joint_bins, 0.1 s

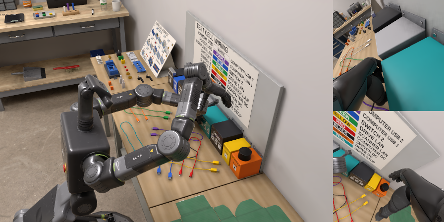R joints 130 22 -77 66 -100 97 -137, 593 -120 374, 0 0 -100, 100 0 0, 96, tips 15 -12 123, 21 106 124, 4 106 125, -13 107 122, -28 104 102. L joints 103 6 -105 42 70 -101 130, 680 194 30, 14 2 -99, 7 -100 0, 9, tips 17 -30 106, 18 -64 108, 6 -44 71, -10 -41 63, -21 -39 56. Torso joints 188. Base. Camera -4 -1108 1183, 29 75 -59, 93 -36 0

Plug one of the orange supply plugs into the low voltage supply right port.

129 128 128 128 128 128 128 255 128 128 128 128 128 128 128 128 128 128 128 128 128 128 128 134 133 122 140 136 127 135 24 128 128 128 128 128 128 128 128 128 128 128 128 128 128 129 127 128 128 128
